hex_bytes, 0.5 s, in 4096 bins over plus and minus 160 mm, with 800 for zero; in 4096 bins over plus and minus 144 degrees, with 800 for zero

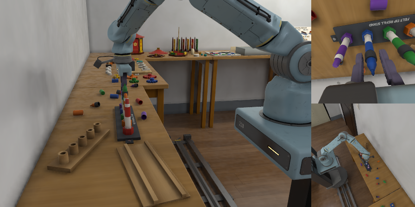R -121 245 983, -1 100 0, 24 0 -97, 30. Base. Camera 361, 0 30 95, 100 0 0

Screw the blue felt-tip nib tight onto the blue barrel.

7608597FD8008034BF963800800800
